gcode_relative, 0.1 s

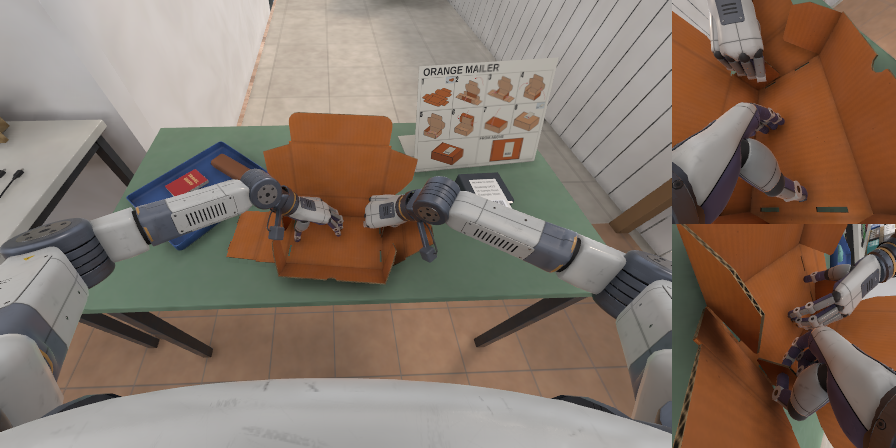R 543 -120 821, 50 -16 -85, 3 99 -17, 0, tips 18 36 105, 20 51 107, 7 45 62, -10 42 56, -22 42 51. L 517 50 795, 2 -2 -100, -21 98 -2, 95, tips 13 8 123, 21 -102 125, 5 -102 125, -12 -102 121, -28 -101 104. Base. Head 0 55. Camera 117 0 1405, 58 0 -81, 0 -100 0

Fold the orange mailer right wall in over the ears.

T1 G91 G1 X-3.1 Y0.6 Z-1.0
T1 M100 (thumb) 0.0 2.0 -1.0
T1 M100 (index) 1.0 -2.0 -1.0
T2 G91 G1 X0.0 Y0.0 Z0.0 A0.0 B0.0 C0.0 S80.2
T2 M100 (thumb) 1.1 0.1 0.0
